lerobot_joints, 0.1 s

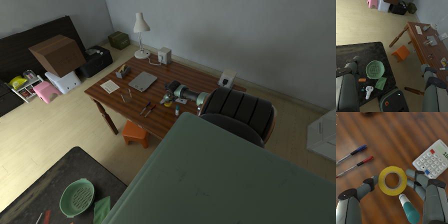R joints -5 46 74 -146 52 -68, 451 -613 852, 34 -26 -90, -47 -88 8, 57, tips 0 -36 145, 12 38 147, -12 38 147. L joints 28 24 87 57 -85 79, 640 257 1092, 45 -54 -71, -38 -84 40, 126, tips 0 75 145, 12 -74 147, -12 -74 147. Torso joints 845. Camera 94 -63 1598, 33 -50 -80, -84 -54 0
{"right_j1.pos": -4.9, "right_j2.pos": 46.0, "right_j3.pos": 74.1, "right_j4.pos": -145.6, "right_j5.pos": 51.6, "right_j6.pos": -68.2, "right_grip.pos": 45, "right_thumb_x.pos": 0.0, "right_thumb_y.pos": -36.4, "right_thumb_z.pos": 145.1, "right_index_x.pos": 11.5, "right_index_y.pos": 38.1, "right_index_z.pos": 146.8, "right_middle_x.pos": -11.5, "right_middle_y.pos": 37.7, "right_middle_z.pos": 146.6, "left_j1.pos": 28.2, "left_j2.pos": 23.5, "left_j3.pos": 86.9, "left_j4.pos": 56.6, "left_j5.pos": -84.8, "left_j6.pos": 79.0, "left_grip.pos": 100, "left_thumb_x.pos": 0.0, "left_thumb_y.pos": 75.2, "left_thumb_z.pos": 145.4, "left_index_x.pos": 11.5, "left_index_y.pos": -74.1, "left_index_z.pos": 146.5, "left_middle_x.pos": -11.5, "left_middle_y.pos": -74.1, "left_middle_z.pos": 146.5, "t1.pos": 844.8}

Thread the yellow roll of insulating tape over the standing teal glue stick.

{"right_j1.pos": -11.0, "right_j2.pos": 53.7, "right_j3.pos": 83.5, "right_j4.pos": -142.2, "right_j5.pos": 54.7, "right_j6.pos": -58.7, "right_grip.pos": 34, "right_thumb_x.pos": 0.0, "right_thumb_y.pos": -30.7, "right_thumb_z.pos": 144.3, "right_index_x.pos": 11.5, "right_index_y.pos": 37.7, "right_index_z.pos": 146.8, "right_middle_x.pos": -11.5, "right_middle_y.pos": 31.1, "right_middle_z.pos": 145.9, "left_j1.pos": 28.2, "left_j2.pos": 23.5, "left_j3.pos": 86.9, "left_j4.pos": 56.5, "left_j5.pos": -84.8, "left_j6.pos": 79.0, "left_grip.pos": 100, "left_thumb_x.pos": 0.0, "left_thumb_y.pos": 75.2, "left_thumb_z.pos": 145.4, "left_index_x.pos": 11.5, "left_index_y.pos": -74.1, "left_index_z.pos": 146.5, "left_middle_x.pos": -11.5, "left_middle_y.pos": -74.1, "left_middle_z.pos": 146.5, "t1.pos": 844.8}
